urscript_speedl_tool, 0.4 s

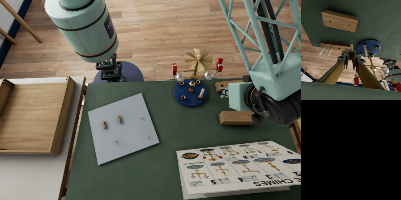R 260 650 323, -1 86 51, -100 1 -3, 11. Camera 1602, -9 91 41, 100 10 0

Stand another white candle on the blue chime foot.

speedl(in_tool([0.009, 0.219, 0.008, 0.01, 0.00, 0.02]), a=5)
rq_move(243)
